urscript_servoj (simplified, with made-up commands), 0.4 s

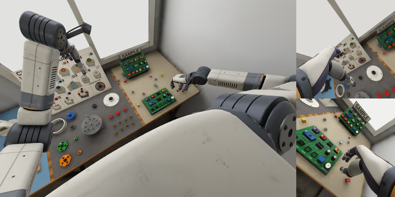R joints -47 72 15 114 53 -30 16, 387 -433 78, 0 0 -100, 98 20 0, 24, tips 15 27 125, 24 66 125, 7 66 125, -10 41 66, -21 39 60. L joints 58 4 -39 95 17 -108 42, 609 17 336, 0 0 -100, -100 0 0, 96, tips 15 12 123, 21 -106 124, 4 -106 125, -13 -107 122, -28 -104 102. Torso joints 793. Base. Camera 107 -36 689, 44 -27 -86, -53 -85 0
right: servoj([-0.8196, 1.2584, 0.2643, 1.9871, 0.9303, -0.5234, 0.2716])
right: rq_move(192)
right: set_thumb([0.015, 0.027, 0.125])
right: set_index([0.024, 0.066, 0.125])
right: set_middle([0.007, 0.066, 0.125])
right: set_ring([-0.010, 0.041, 0.066])
right: set_little([-0.021, 0.039, 0.060])
left: servoj([1.0071, 0.0652, -0.6835, 1.6516, 0.2891, -1.8856, 0.7298])
left: rq_move(0)
left: set_thumb([0.015, 0.012, 0.123])
left: set_index([0.021, -0.106, 0.124])
left: set_middle([0.004, -0.106, 0.125])
left: set_ring([-0.013, -0.107, 0.122])
left: set_little([-0.028, -0.104, 0.102])
set_torso([0.793])
set_base([0.000, 0.000, 0.0000])

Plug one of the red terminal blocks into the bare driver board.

right: servoj([-0.9161, 1.2780, 0.3891, 1.7585, 1.7326, -0.5217, -0.7309])
right: rq_move(191)
right: set_middle([0.006, 0.066, 0.125])
right: set_ring([-0.010, 0.040, 0.066])
left: servoj([1.0084, 0.0637, -0.6849, 1.6516, 0.2881, -1.8877, 0.7305])
set_base([0.000, 0.000, 0.0002])
